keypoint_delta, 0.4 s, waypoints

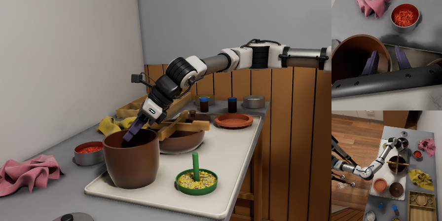R -124 266 760, -70 71 2, 2 0 100, 40. Camera 375, -2 26 96, 100 8 0

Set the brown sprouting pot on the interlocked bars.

R501516501500498498499499498
